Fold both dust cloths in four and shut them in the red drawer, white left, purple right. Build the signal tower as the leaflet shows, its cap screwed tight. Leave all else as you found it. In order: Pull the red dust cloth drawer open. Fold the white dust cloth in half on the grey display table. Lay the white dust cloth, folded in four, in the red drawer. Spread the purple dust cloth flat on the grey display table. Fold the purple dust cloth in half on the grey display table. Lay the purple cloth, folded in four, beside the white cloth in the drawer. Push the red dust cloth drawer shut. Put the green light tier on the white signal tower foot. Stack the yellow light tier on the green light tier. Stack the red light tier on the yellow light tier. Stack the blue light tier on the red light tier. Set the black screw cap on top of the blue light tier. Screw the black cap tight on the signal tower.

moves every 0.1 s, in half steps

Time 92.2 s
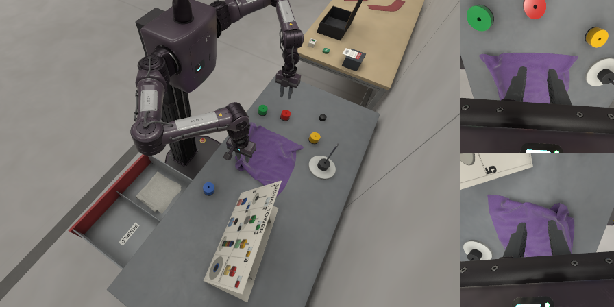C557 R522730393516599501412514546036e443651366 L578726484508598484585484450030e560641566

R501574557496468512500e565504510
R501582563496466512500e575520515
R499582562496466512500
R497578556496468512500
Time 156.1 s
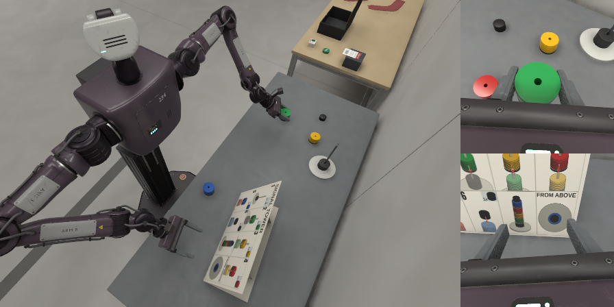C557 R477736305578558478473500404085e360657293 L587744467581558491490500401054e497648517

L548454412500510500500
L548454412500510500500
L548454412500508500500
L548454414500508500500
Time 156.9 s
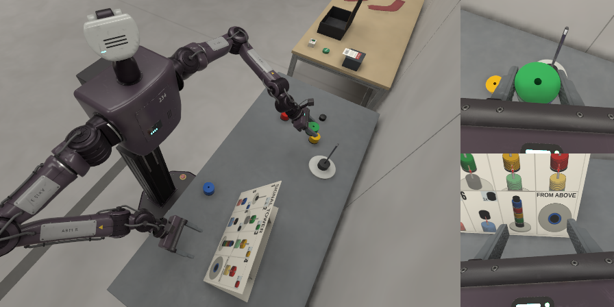C557 R477736305578558478473500404085e360657293 L610725428578559479475499403054e512664505

L537462429500508498500
L526470449500506498500e531512458
L515480468500504500500
L506488485
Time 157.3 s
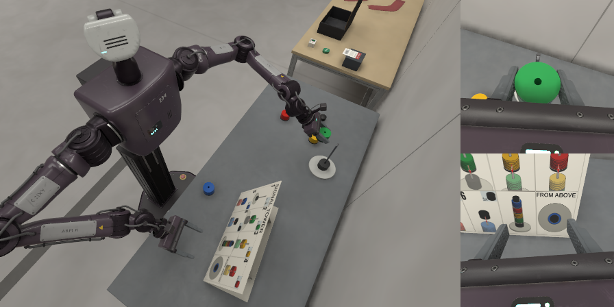C557 R477736305578558478473500404085e360657293 L617718416577558476471500404054e519667497

hold
hold
hold
hold
L513496496
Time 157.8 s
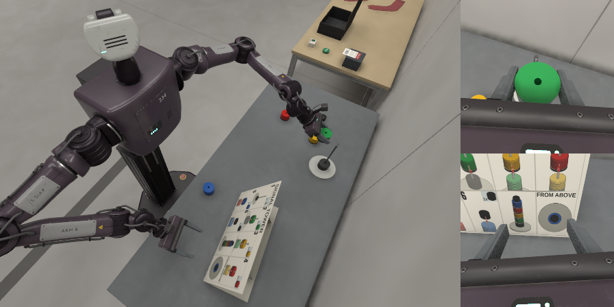C557 R477736305578558478473500404085e360657293 L617718415577558476470499404054e519668496

L530494490
L551492486
L563492483
L555492484
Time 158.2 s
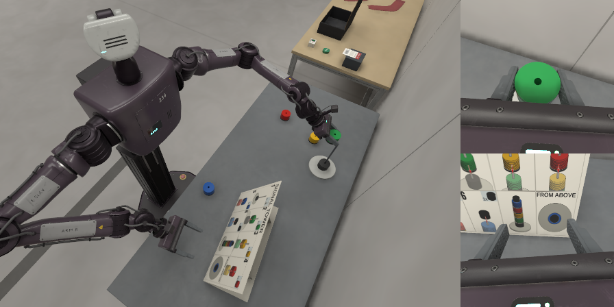C557 R477736305578558478473500404085e360657293 L628717412577559476470499404054e524670488

L540496488
L523502495
L508506499
L500512500
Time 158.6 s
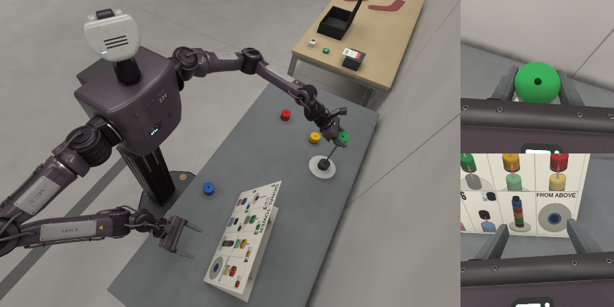C557 R477736305578558478473500404085e360657293 L634718411577559476470500404054e526671483

L498514500
hold
hold
hold
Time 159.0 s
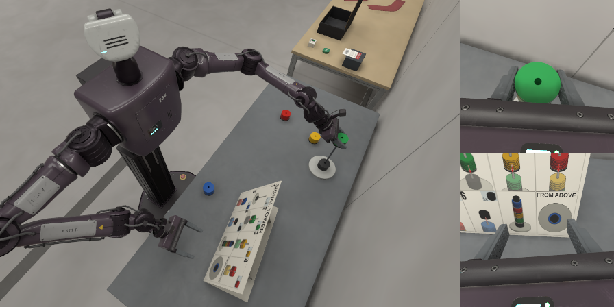C557 R477736305578558478473500404085e360657293 L634720411577558476470499404054e526672482

L496498501
hold
hold
L500500502
hold
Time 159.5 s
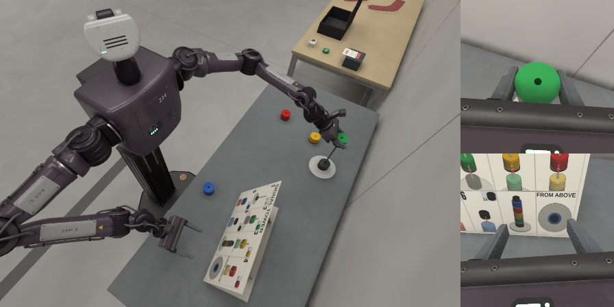C557 R477736305578558478473500404085e360657293 L635721411577558476470499404054e526672482

L498502500
L498506500
L498510502
L498510502
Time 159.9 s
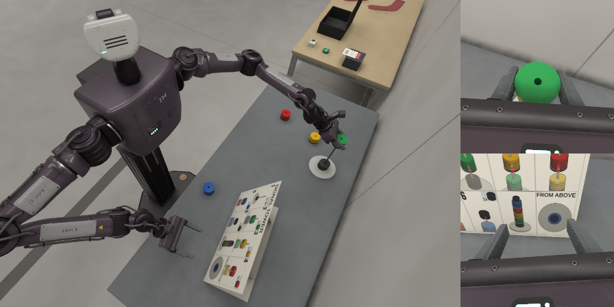C557 R477736305578558478473500404085e360657293 L635723411577558476470499404054e526673482

L498508502
L498508502
L498506502
hold
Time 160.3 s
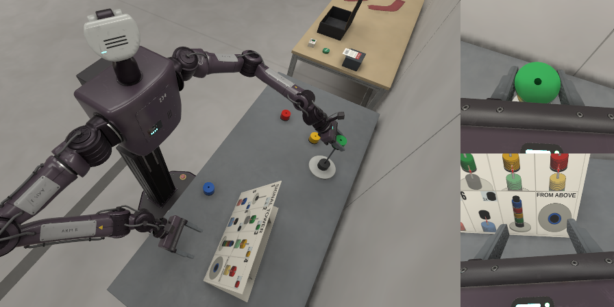C557 R477736305578558478473500404085e360657293 L635725411577559476470499404054e526673481

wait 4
L496494501
hold
L497496504
hold
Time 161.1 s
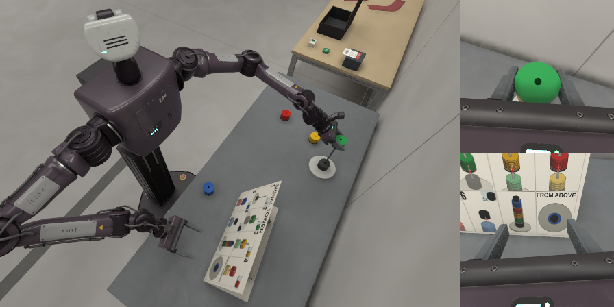C557 R477736305578558478473500404085e360657293 L635724411577558476470499405054e526673482

hold
L498520502
L498544502
L497564504
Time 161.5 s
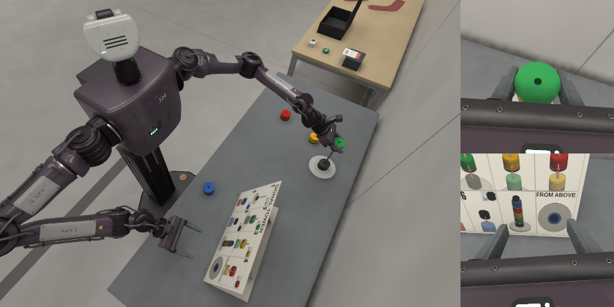C557 R477736305578558478473500404085e360657293 L635731411577558475470499405054e526675481

L496576501
L496580501
L496578501
L495578503
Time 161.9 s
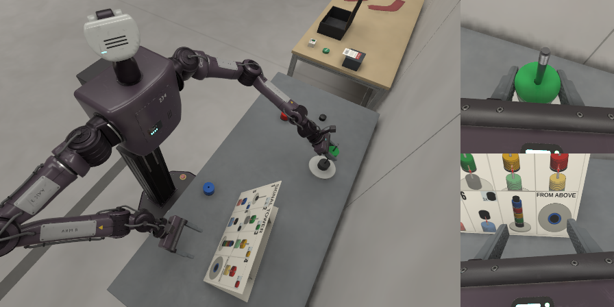C557 R477736305578558478473500404085e360657293 L635749411577558475470499405054e525681476

L495574503
L495560503
L498542502
L496530501
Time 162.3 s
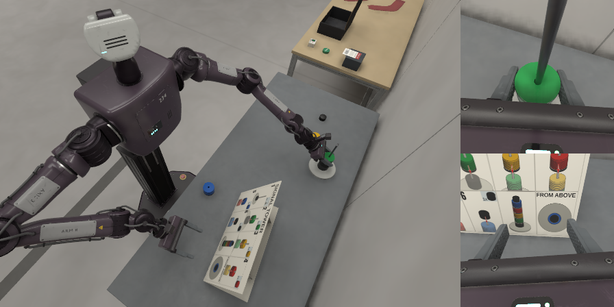C557 R477736305578558478473500404085e360657293 L635761411577558476470499404054e525687469

L495522503
L497520504
L498520502500500500531
L496510501
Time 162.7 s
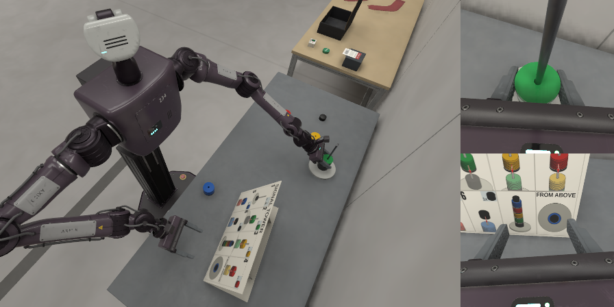C557 R477736305578558478473500404085e360657293 L635765411578558475470499405054e524689466

hold
hold
hold
hold
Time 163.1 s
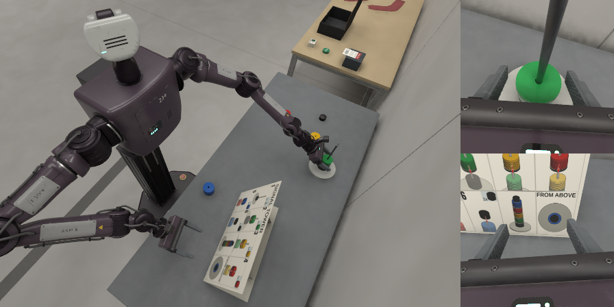C557 R477736305578558478473500404085e360657293 L634766411578558476470499404085e524689466

L498498500
hold
hold
L498498502
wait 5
L498498500
hold
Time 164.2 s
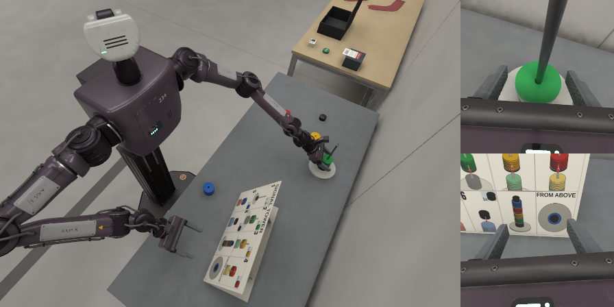C557 R477736305578558478473500404085e360657293 L635766411577558475470499405085e524690466

L498498502
hold
hold
L477496507
L453492517
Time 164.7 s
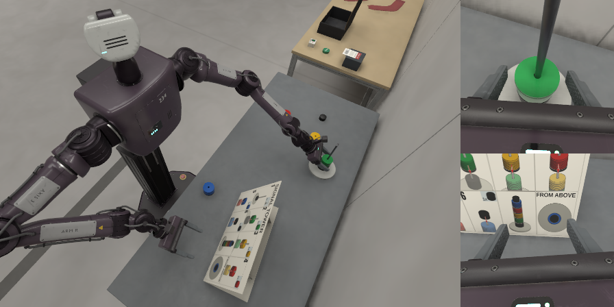C557 R477736305578558478473500404085e360657293 L631766411577558476470499405085e524689468

L430488532
L420486544500498500500
L440490572500496500500
L471496595500492500500
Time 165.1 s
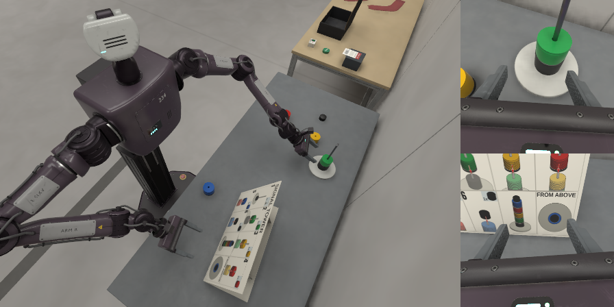C557 R477736305578558478473500404085e360657293 L617763425578558478473500404085e518685487

L494500606500492500500
L504502606500492500500
L504502608500490500500
L502498604500490498500
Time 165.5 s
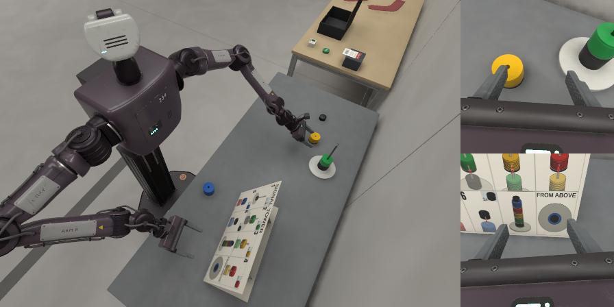C557 R477736305578558478473500404085e360657293 L618764448580558483480500402085e514679498

L502498581500494498500
L502500555500496500500
L500498528
hold
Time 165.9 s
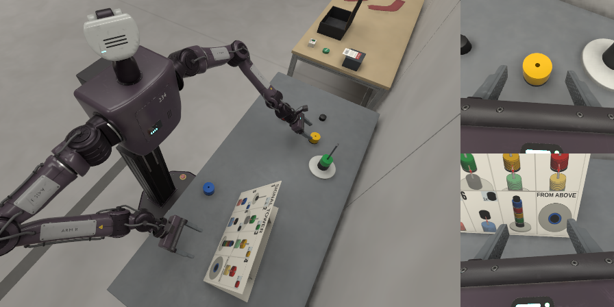C557 R477736305578558478473500404085e360657293 L618764458580558485482499402085e512676501

hold
hold
L498498500
hold
L504504499
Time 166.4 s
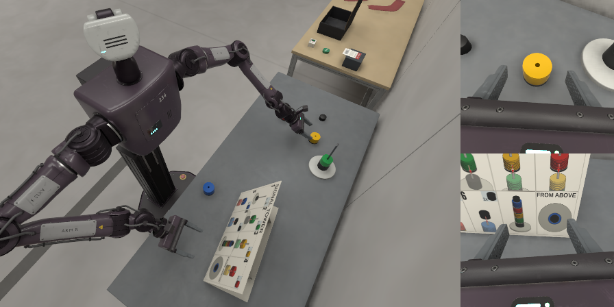C557 R477736305578558478473500404085e360657293 L618764458580558486483500402085e512676501

L517518495
L529530492
L536536491
L533534493
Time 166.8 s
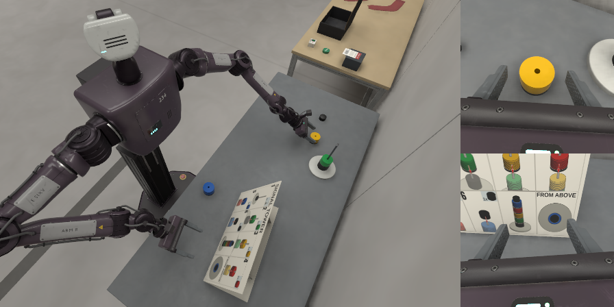C557 R477736305578558478473500404085e360657293 L626772457580558485482499402085e515683494

L527528494
L523524495
L521520495
L514514498
